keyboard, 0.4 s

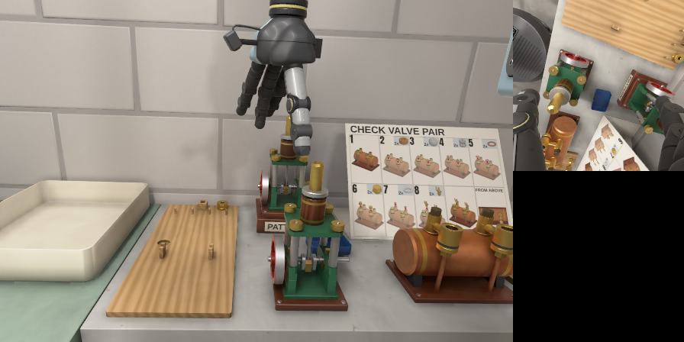R 42 87 547, -2 100 5, -34 -5 94, 152, tips 0 -93 176, 30 125 157, 0 90 178, -30 122 159. Base. Camera 376, 1 29 96, 100 -4 0

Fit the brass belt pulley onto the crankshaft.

> a38 f30 w39 q27
